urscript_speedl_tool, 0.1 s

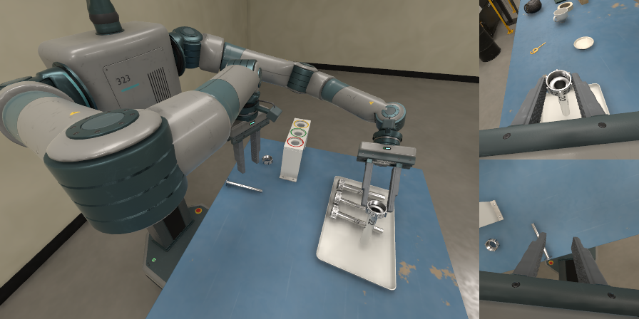R 7 442 464, 3 100 -1, -74 2 -67, 47. L 341 483 336, -32 51 -80, -89 13 44, 46. Base. Camera 690, -3 68 74, 100 4 0

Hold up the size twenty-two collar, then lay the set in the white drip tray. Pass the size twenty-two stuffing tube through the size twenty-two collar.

speedl(in_tool([-0.039, -0.012, 0.091, -0.06, -0.05, 0.00]), a=5) # right
rq_move(162) # right
speedl(in_tool([-0.070, -0.099, 0.083, 0.28, 0.03, 0.00]), a=5) # left
rq_move(182) # left
set_base([0.000, 0.000, 0.00])
